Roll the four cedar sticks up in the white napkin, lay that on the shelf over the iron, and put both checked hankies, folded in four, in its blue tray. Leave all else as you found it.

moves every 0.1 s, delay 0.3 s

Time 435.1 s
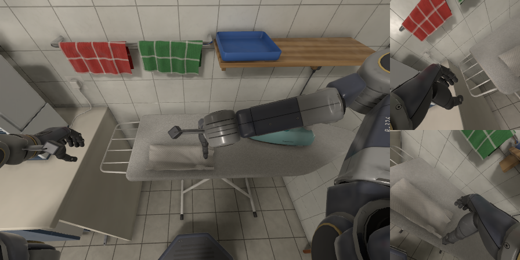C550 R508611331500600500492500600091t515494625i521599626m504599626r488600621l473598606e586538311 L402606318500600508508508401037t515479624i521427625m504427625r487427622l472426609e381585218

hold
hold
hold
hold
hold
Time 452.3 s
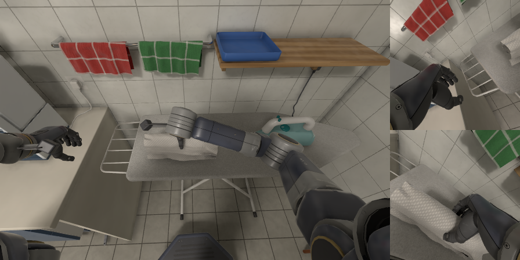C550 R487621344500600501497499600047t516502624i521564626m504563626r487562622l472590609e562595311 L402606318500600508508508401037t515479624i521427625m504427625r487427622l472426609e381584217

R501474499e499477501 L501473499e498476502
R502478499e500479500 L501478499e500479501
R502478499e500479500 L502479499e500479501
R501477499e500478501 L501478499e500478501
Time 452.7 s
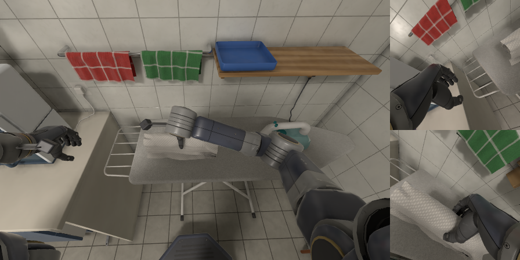C550 R487620344500600501497499600047t516502624i521564626m504563626r487562622l472590609e562595312 L402604318500600508508508401037t515479624i521427625m504427625r487427622l472426609e381584218

R501478499e500478501 L501478499e500479501
R501479499e500479500 L501478499e500479501
R501478499e500479500 L501478499e500479500
R501477499e500478500 L501478499e500478501
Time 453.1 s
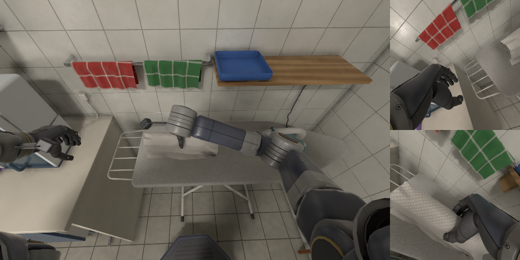C550 R487619344500600501497499600047t516502624i521564626m504563626r487562622l472590609e562594311 L402604318500600508508508401037t515479624i521427625m504427625r487427622l472426609e381583218

R501478499e500479500 L502479499e500479500
R502479499e500479500 L502478499e500479500
R502478499e500478500 L501477498e500479500
R501477498e500478501 L501477498e500478501
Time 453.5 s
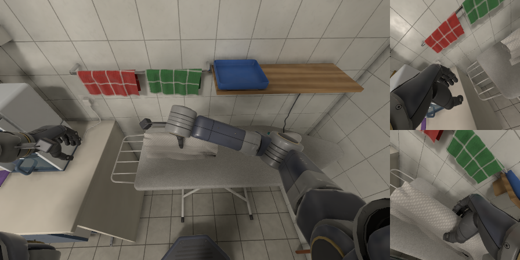C550 R487619344500600501497499600047t516502624i521564626m504563626r487562622l472590609e562594311 L401604318500600508508508401037t515479624i521427625m504427625r487427622l472426609e381584218

R501478498e500479501 L501479499e500479501
R501481499e500480500 L501481499e500481500
R501485499e501482498 L502485499e502483499
R502491499e501489499 L502490499e501489499
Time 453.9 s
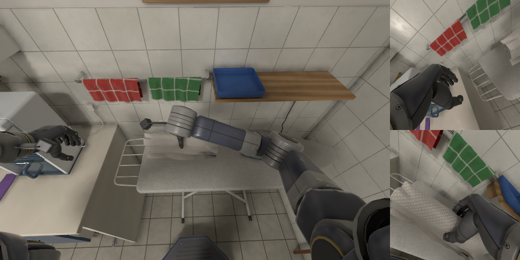C550 R487620344500600501497499600047t516502624i521564626m504563626r487562622l472590609e562595311 L401604318500600508508508401037t515479624i521427625m504427625r487427622l472426609e381584217

R502496499
hold
hold
hold
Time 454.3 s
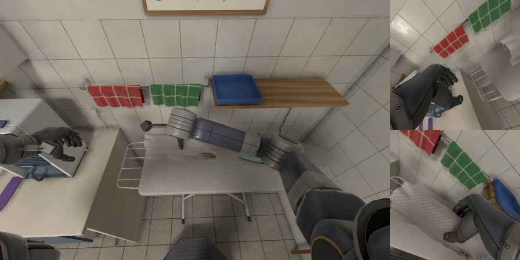C550 R487621344500600501497499600047t516502624i521564626m504563626r487562622l472590609e563595311 L402606318500600508508508401037t515479624i521427625m504427625r487427622l472426609e381585217

hold
hold
hold
B501500500
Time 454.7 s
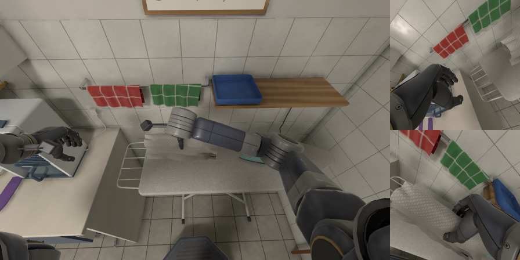C550 R487621344500600501497499600047t516502624i521564626m504563626r487562622l472590609e563595311 L402606318500600508508508401037t515479624i521427625m504427625r487427622l472426609e381584217

B509500500
B522500500
B532500500
B536500500
B533500500
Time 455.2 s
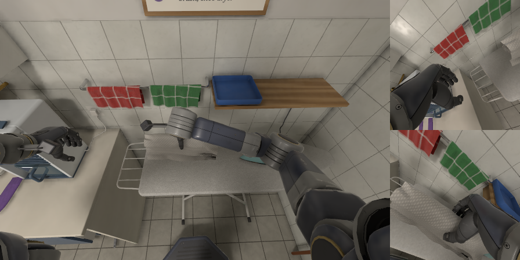C550 R487621345500600501497499600047t516502624i521564626m504563626r487562622l472590609e562595312 L402606319500600509508509401037t515479624i521427625m504427625r487427622l472426609e381584218

B522500500
L502497493501500501500 B508500500
hold
hold
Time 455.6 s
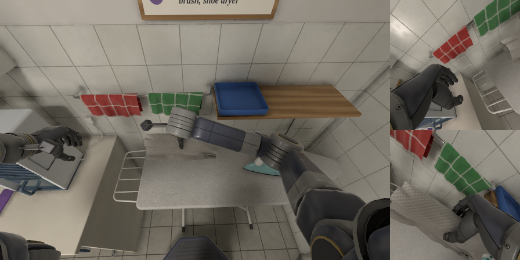C550 R487622344500600500497500600047t516502624i521564626m504563626r487562622l472590609e563595307 L402607317500600507508507401037t515479624i521427625m504427625r487427622l472426609e381584214

hold
hold
hold
hold
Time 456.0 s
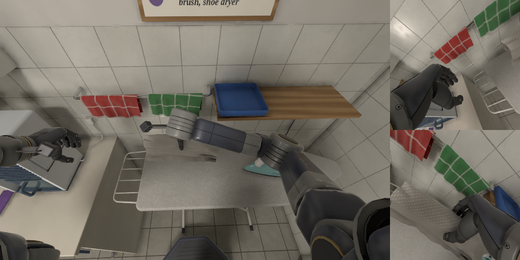C550 R487620344500600502497498600047t516502624i521564626m504563626r487562622l472590609e562595313 L402605317499600509508509401037t515479624i521427625m504427625r487427622l472426609e381585218

L501499499
hold
hold
hold
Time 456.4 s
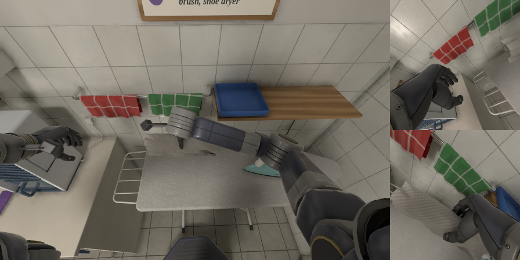C550 R487621344500600500497500600047t516502624i521564626m504563626r487562622l472590609e563595310 L402606318499600508508508401037t515479624i521427625m504427625r487427622l472426609e381584216

R501500501 L501500501
hold
hold
hold
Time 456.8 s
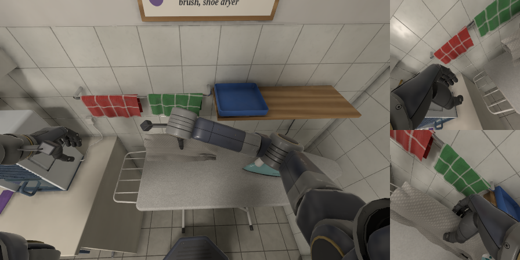C550 R487621344500600501497499600047t516502624i521564626m504563626r487562622l472590609e562595312 L401606318499600509508509401037t515479624i521427625m504427625r487427622l472426609e381584218

hold
hold
hold
hold
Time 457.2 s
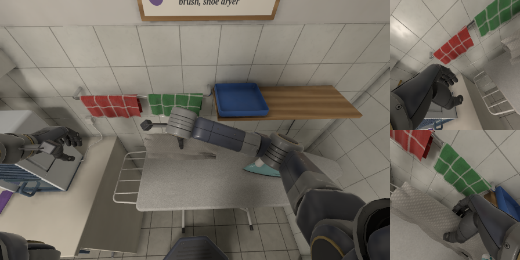C550 R487621344500600501497499600047t516502624i521564626m504563626r487562622l472590609e563595311 L401606318499600508508508401037t515479624i521427625m504427625r487427622l472426609e381584217

hold
hold
hold
hold
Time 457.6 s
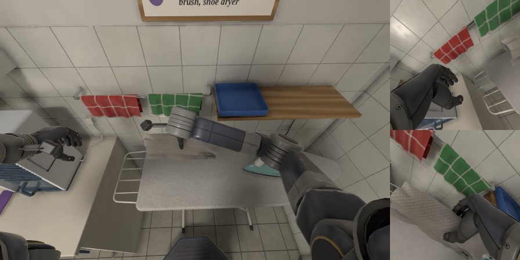C550 R487621344500600501497499600047t516502624i521564626m504563626r487562622l472590609e563595311 L401606318499600509508509401037t515479624i521427625m504427625r487427622l472426609e381584217

hold
hold
hold
hold
R506491497
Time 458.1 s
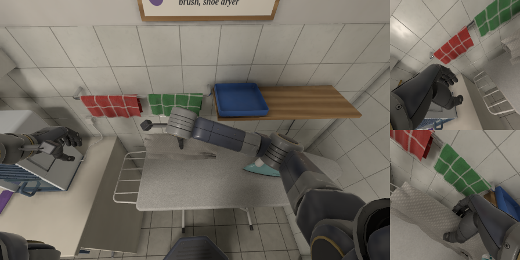C550 R487621344500600501497499600047t516502624i521564626m504563626r487562622l472590609e563595311 L401606318499600509508509401037t515479624i521427625m504427625r487427622l472426609e381584217

R511483494
R514480493
R516480494
R518480496
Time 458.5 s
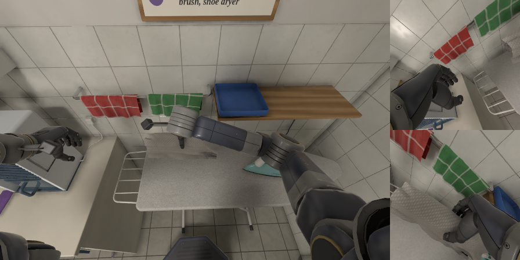C550 R489619344500600501497499600047t516502624i521564626m504563626r487562622l472590609e563595311 L401606318499600509508509401037t515479624i521427625m504427625r487427622l472426609e381584217

R520481496
R522482496e515493500
R523481497501500500500e516492500
R524481497e518489500
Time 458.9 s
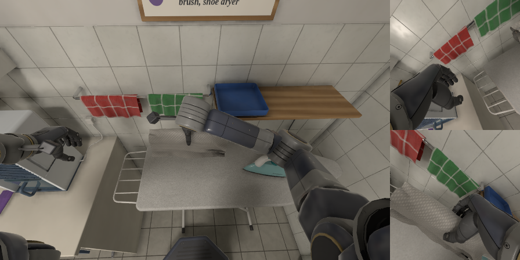C550 R495610342500600501497499600047t516502624i521564626m504563626r487562622l472590609e567593312 L401606318499600509508509401037t515479624i521427625m504427625r487427622l472426609e381584217

R525481498e524480501
R528480499e531474499
R531480499e535469496
R535479499501499500500e541465490
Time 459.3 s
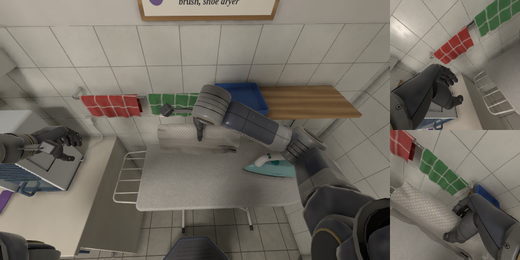C550 R505602341500600502497498600047t516502624i521564626m504563626r487562622l472590609e574589311 L401606318499600509508509401037t515479624i521427625m504427625r487427622l472426609e381584217

R539478500e544462483
R542478500e543469476
R544478500501500500500e537486472
R545480500e532498470
